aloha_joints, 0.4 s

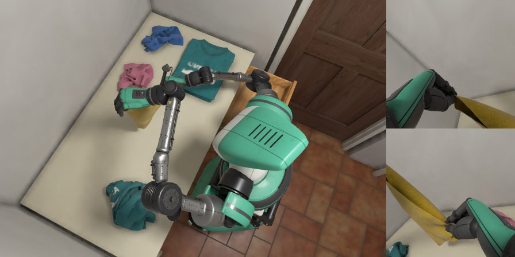R joints 32 51 -13 132 56 -51 72, 504 -98 1077, 23 82 -52, 97 -13 22, 0, tips 13 43 124, 21 50 126, 2 47 125, -13 47 121, -27 49 109. L joints 146 20 -98 93 65 -104 83, 539 75 1284, 42 30 -85, -78 -36 -51, 0, tips 16 -42 124, 22 -52 126, 5 -46 125, -13 -47 121, -28 -49 109. Torso joints 217. Base. Camera 136 351 2187, 15 -32 -93, -89 -45 2
[2.545, 0.353, -1.704, 1.626, 1.135, -1.815, 1.446, 0.00, 0.016, -0.042, 0.124, 0.022, -0.052, 0.126, 0.005, -0.046, 0.125, -0.013, -0.047, 0.121, -0.028, -0.049, 0.109, 0.555, 0.890, -0.222, 2.308, 0.980, -0.898, 1.248, 0.00, 0.013, 0.043, 0.124, 0.021, 0.050, 0.126, 0.002, 0.047, 0.125, -0.013, 0.047, 0.121, -0.027, 0.049, 0.109, 0.217, 0.000, 0.000, 0.000]

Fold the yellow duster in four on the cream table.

[2.510, 0.568, -1.635, 1.836, 1.195, -1.708, 1.441, 0.00, 0.021, -0.078, 0.103, 0.019, -0.027, 0.114, 0.005, -0.036, 0.119, -0.013, -0.047, 0.122, -0.027, -0.049, 0.109, 0.698, 1.011, -0.205, 2.299, 1.146, -1.024, 1.086, 0.00, 0.020, 0.080, 0.103, 0.018, 0.028, 0.114, 0.005, 0.036, 0.119, -0.013, 0.047, 0.121, -0.028, 0.049, 0.109, 0.217, 0.000, 0.000, 0.000]
